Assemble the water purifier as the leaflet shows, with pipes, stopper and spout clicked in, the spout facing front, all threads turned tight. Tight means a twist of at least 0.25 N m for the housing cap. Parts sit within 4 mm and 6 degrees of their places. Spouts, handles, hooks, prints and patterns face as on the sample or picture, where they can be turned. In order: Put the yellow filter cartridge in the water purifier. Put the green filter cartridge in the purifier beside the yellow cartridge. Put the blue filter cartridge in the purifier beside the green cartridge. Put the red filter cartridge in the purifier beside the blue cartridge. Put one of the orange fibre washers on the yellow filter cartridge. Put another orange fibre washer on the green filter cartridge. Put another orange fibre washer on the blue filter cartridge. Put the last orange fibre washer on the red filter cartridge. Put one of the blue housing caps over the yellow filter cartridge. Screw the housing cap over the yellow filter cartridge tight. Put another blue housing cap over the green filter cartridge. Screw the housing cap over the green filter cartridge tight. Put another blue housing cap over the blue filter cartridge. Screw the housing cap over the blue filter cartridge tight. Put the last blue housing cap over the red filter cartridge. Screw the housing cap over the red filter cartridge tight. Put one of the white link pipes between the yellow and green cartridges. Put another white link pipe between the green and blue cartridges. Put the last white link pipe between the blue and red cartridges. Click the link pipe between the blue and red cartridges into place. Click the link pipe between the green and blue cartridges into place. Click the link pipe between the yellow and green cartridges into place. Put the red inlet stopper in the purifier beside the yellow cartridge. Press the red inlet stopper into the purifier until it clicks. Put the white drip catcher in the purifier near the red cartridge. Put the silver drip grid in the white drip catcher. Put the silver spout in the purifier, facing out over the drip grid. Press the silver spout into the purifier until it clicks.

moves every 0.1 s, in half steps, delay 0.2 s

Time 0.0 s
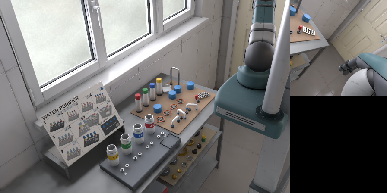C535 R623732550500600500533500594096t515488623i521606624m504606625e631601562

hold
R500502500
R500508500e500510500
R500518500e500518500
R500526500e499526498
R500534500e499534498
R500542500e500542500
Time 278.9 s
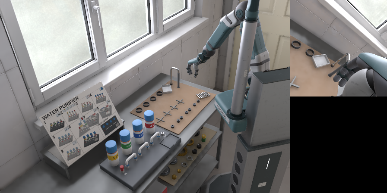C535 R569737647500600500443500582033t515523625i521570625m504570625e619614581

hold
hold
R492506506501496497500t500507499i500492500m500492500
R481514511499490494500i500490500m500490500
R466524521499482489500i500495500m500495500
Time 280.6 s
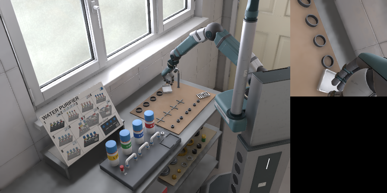C535 R532764670537592512410532529012t515533624i521560625m504560625e587651608

R445536533499472489500
R461524525501480493500
R477514516501488497500
R487504506
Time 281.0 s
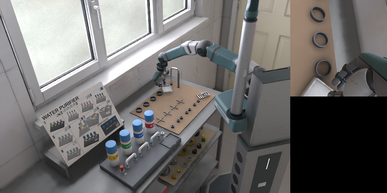C535 R519774679544588520410544505012t515533624i521561625m504560625e579679613

R496500502500498500500
hold
hold
hold
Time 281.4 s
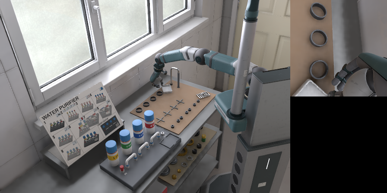C535 R516776681544587522411546500012t515533624i521561625m504560625e577689614

hold
R504510500
R509520500500502500500
R513530500
R516534501
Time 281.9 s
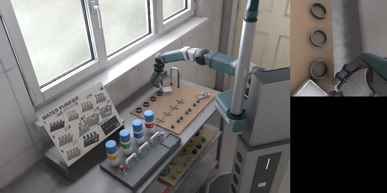C535 R516777681544587522411546500012t515533624i521561625m504560625e578689614

R514528502500502500500
R509518500
R504508500
hold
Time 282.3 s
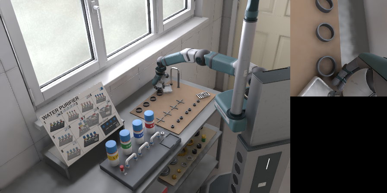C535 R519784681545587522411546501012t515533624i521561625m504560625e578690614

hold
Rt500504500i500496500m500495500
hold
Rt500504500i500496500m500495500
Rt500504500i500495500m500495500
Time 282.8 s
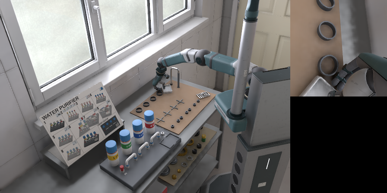C535 R519785681545587522411546502010t515534624i521560625m504559625e578690615

Rt500499500m500499500
Ri500495500
Rt500505499i500499499m500498499
Rt501510497i500498498m500497498
